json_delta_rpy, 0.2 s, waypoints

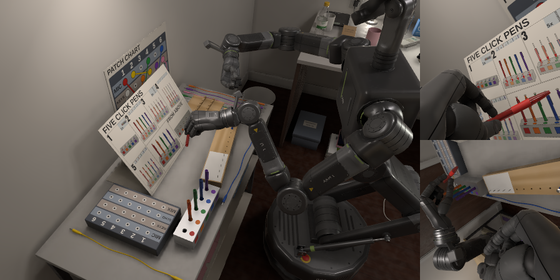R 489 -62 1047, -37 87 32, 22 41 -88, 4, tips 15 33 124, 16 61 125, 6 43 75, -10 40 66, -21 39 60. L 614 156 968, 53 2 -85, -84 -15 -53, 0, tips 15 -37 125, 16 -56 126, 6 -44 67, -10 -42 59, -22 -41 53. Base. Camera 441 916 1695, 10 -71 -70, -99 -14 0

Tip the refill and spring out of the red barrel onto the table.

{"right": {"position": {"x": -0.3, "y": -0.1, "z": 0.6}, "thumb": {"thumb_x": 0.2, "thumb_y": 0.2, "thumb_z": 0.0}, "index": {"index_x": -0.1, "index_y": 0.0, "index_z": 0.0}, "middle": {"middle_x": 0.0, "middle_y": -0.1, "middle_z": 0.0}, "ring": {"ring_x": -0.1, "ring_y": 0.0, "ring_z": -0.2}, "little": {"little_x": -0.2, "little_y": 0.8, "little_z": -0.8}}, "left": {"position": {"x": 6.7, "y": 101.9, "z": 28.6}, "rotation": {"roll": 1.9, "pitch": -3.6, "yaw": 15.4}, "thumb": {"thumb_x": 0.8, "thumb_y": -6.9, "thumb_z": -1.9}, "index": {"index_x": 1.1, "index_y": 6.9, "index_z": -2.2}, "middle": {"middle_x": -0.1, "middle_y": 0.1, "middle_z": 0.2}, "ring": {"ring_x": 0.3, "ring_y": 0.2, "ring_z": 0.2}, "little": {"little_x": 0.4, "little_y": 0.0, "little_z": -0.1}}, "base": {"forward": -0.1, "left": 0.0, "turn_left": 0.0}}
